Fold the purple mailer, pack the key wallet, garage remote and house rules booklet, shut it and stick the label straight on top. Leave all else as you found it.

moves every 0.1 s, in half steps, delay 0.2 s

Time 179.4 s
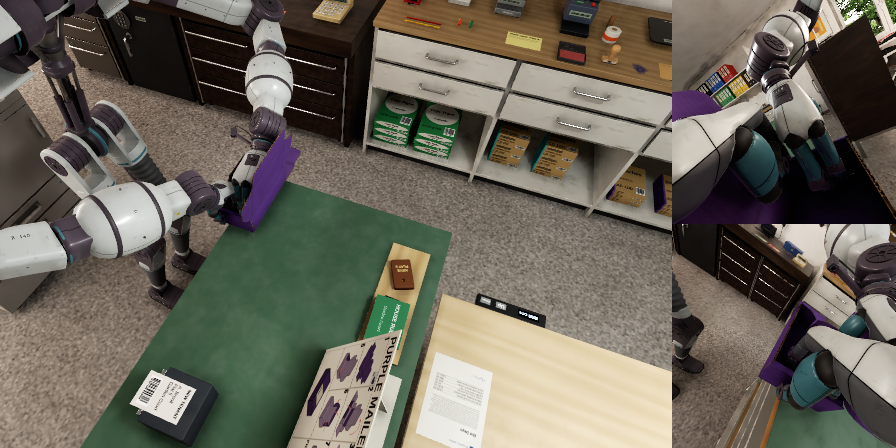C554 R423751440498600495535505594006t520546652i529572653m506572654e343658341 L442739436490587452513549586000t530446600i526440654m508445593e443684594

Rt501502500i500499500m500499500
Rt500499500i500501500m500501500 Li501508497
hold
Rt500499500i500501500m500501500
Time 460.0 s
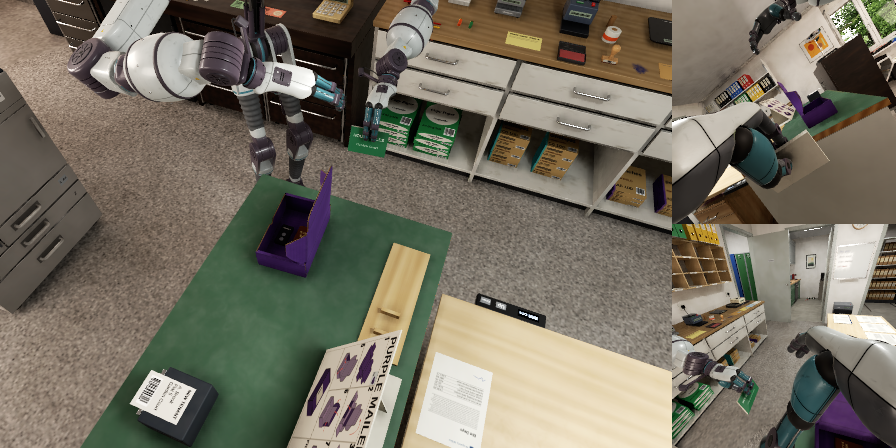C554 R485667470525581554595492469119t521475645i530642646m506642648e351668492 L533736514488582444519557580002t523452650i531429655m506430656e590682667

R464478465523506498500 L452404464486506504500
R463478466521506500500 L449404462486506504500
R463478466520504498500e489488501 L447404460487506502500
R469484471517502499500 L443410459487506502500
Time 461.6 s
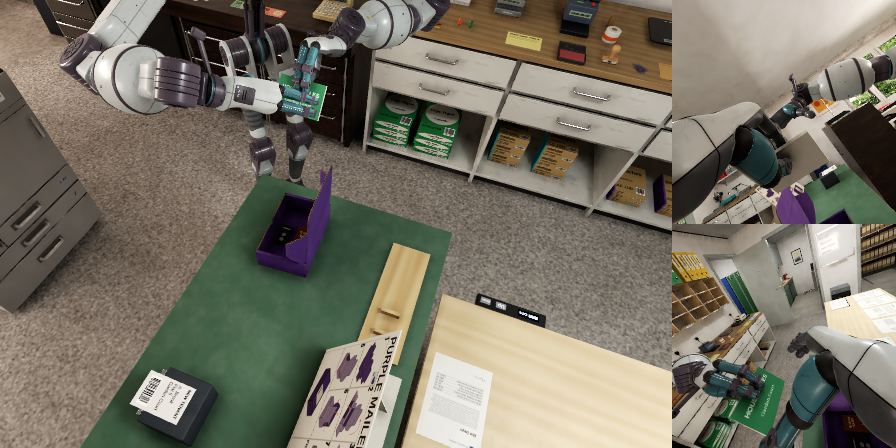C554 R471657457530562573592500462119t521474645i530642646m506642648e347665493 L482668479472557423524582552002t523452650i531429655m506430656e582686615

hold
hold
L500500500
hold
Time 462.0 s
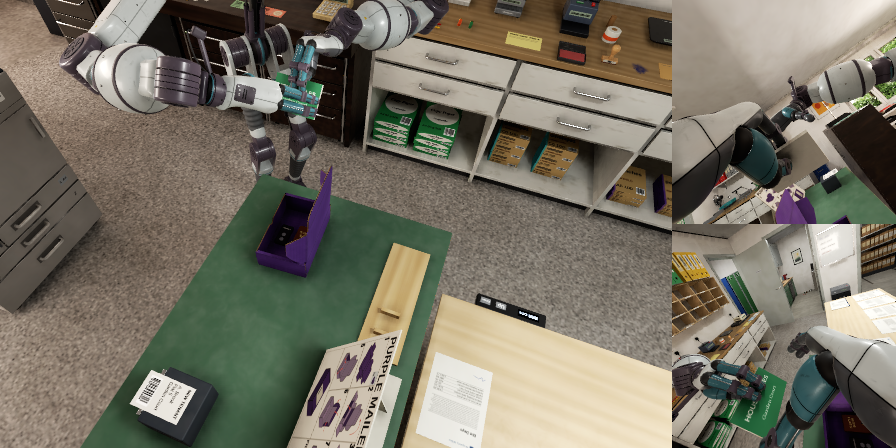C554 R471657457530562573592500462119t521474645i530642646m506642648e347665493 L481667478471556422524583551002t523452650i531429655m506430656e581686614

B500498501
B500496502
B501494503
B501492504
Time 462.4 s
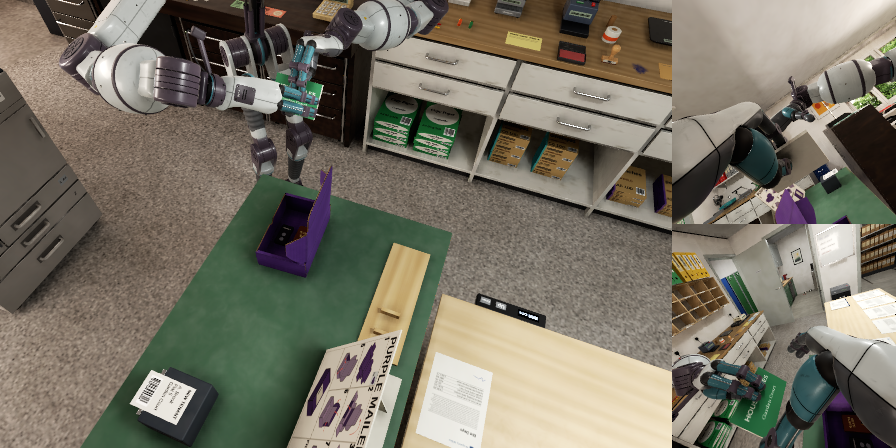C554 R471657457530562573592500462119t521474645i530642646m506642648e347665493 L481667478472556422524583551002t523452650i531429655m506430656e580687614

B502490505
B502488506
B502486507
B502484509
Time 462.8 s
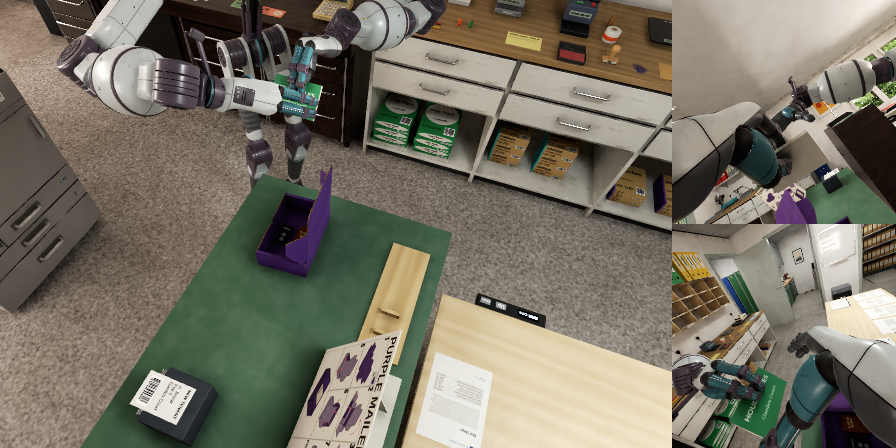C554 R470657456529562573593500463119t521474645i530642646m506642648e346665490 L480667477472556422524583551002t523452650i531429655m506430656e578687613

B502482510
B503480510
B503478511
B503477512
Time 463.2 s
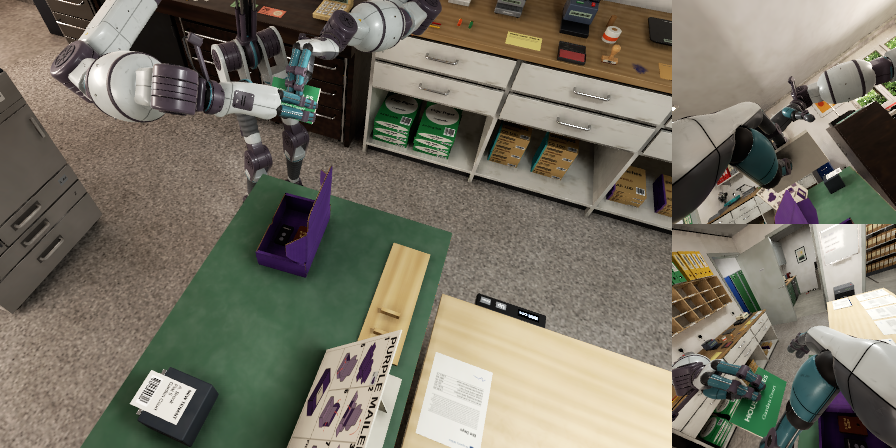C554 R470657452527562574594500465119t521474645i530642646m506642648e345665483 L479667473474556421522583552002t523452650i531429655m506430656e574687612

B503475513
B504473514
B504471515
B504470516
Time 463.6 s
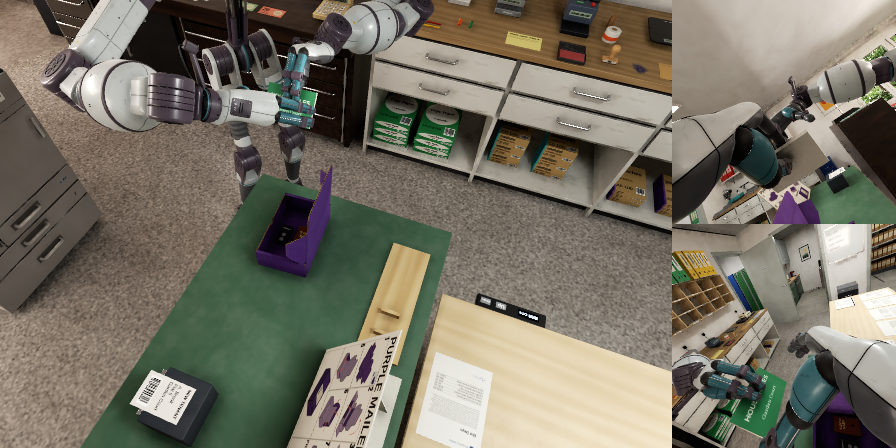C554 R468657447525562575595500469119t521474645i530642646m506642648e343665474 L477667469477556420521583552002t523452650i531429655m506430656e567687611

B505469516
B505467517
B505466517
B505464518
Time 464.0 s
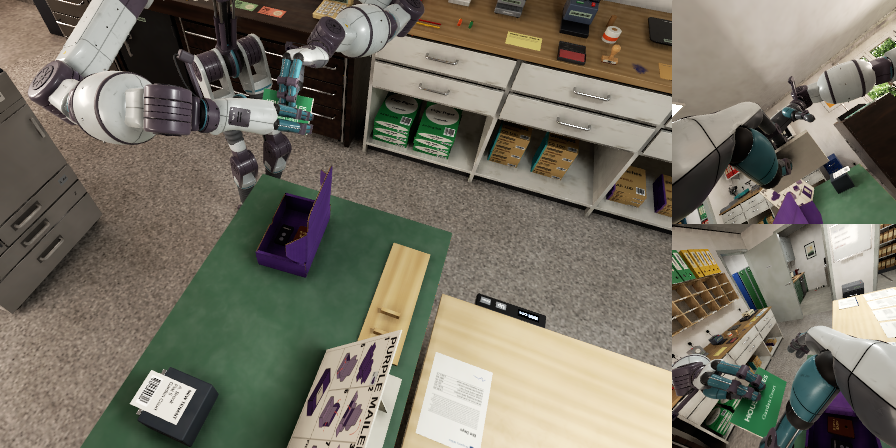C554 R467657441522562575596500472119t521474645i530642646m506642648e340665462 L475667463480556420519583553002t523452650i531429655m506430656e558687608

B505463519
B505462520
B506462520
B506461520
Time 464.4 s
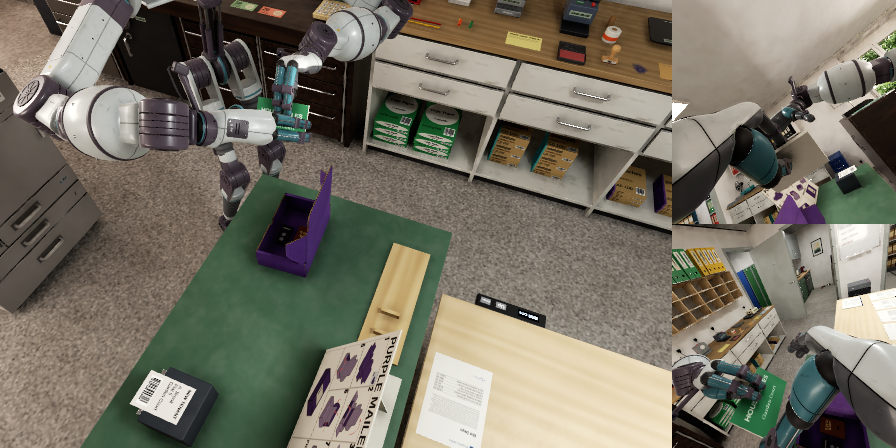C554 R466657433517562577598500478119t521474645i530642646m506642648e338665447 L472667455485556419516583554002t523452650i531429655m506430656e548686605

B506460521
B506459521
B506459521
B506458521
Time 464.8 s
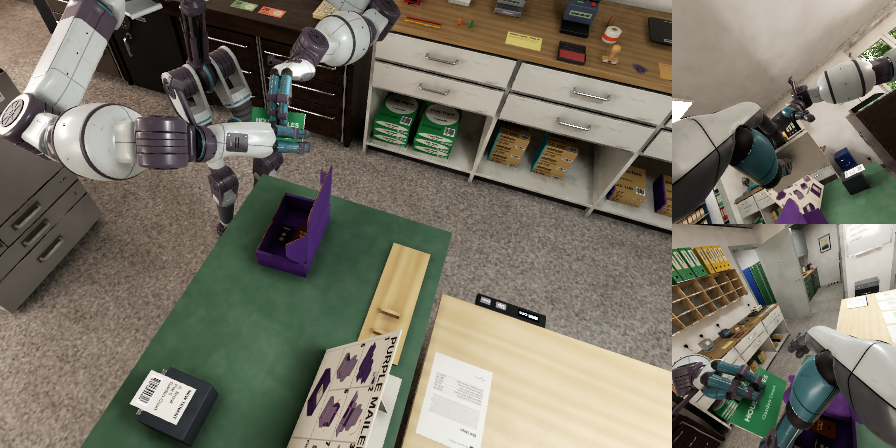C554 R465657424513562577599500484119t521474645i530642646m506642648e337665431 L471667446490556418512583555002t523452650i531429655m506430656e537687601

B506458522
B507457522
B507457522
B506457522
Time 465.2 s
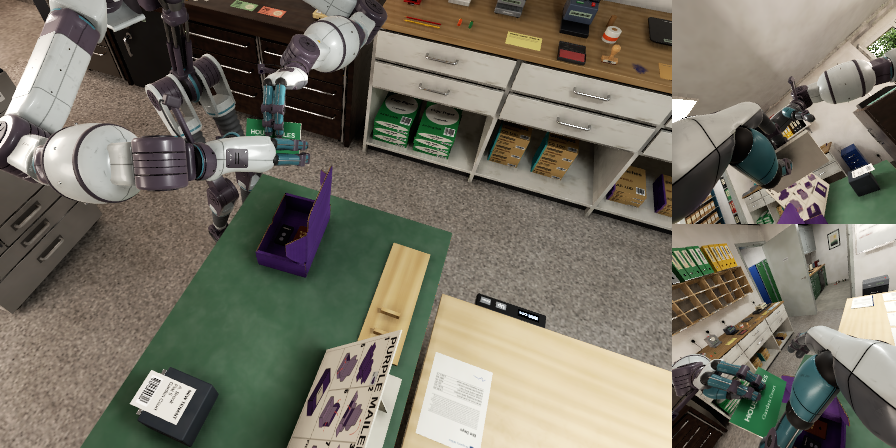C554 R465657414508562578599500490119t521474645i530642646m506642648e337665413 L469667437495556417509583556002t523452650i531429655m506430656e526686595

B506458522
B506458522
B506458522
B506459522
